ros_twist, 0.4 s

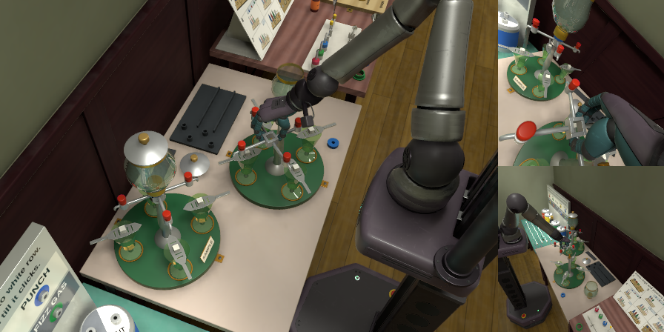R 457 -80 299, 0 0 -100, 94 34 0, 32, tips 15 22 124, 24 70 126, 7 68 125, -10 43 56, -22 41 51. Base. Camera 143 721 1335, 25 -53 -81, -89 -45 2

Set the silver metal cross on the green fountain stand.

twist: {linear: {x: 0.023, y: -0.193, z: 0.040}, angular: {x: 0.00, y: 0.00, z: -0.11}}
gripper: {position: 0.017}
thumb: {thumb_x: 0.000, thumb_y: 0.000, thumb_z: 0.000}
index: {index_x: 0.000, index_y: 0.000, index_z: 0.000}
middle: {middle_x: 0.000, middle_y: 0.000, middle_z: 0.000}
ring: {ring_x: 0.000, ring_y: 0.000, ring_z: 0.000}
little: {little_x: 0.000, little_y: 0.000, little_z: 0.000}
cmd_vel: {linear: {x: 0.000, y: 0.000}, angular: {z: 0.000}}
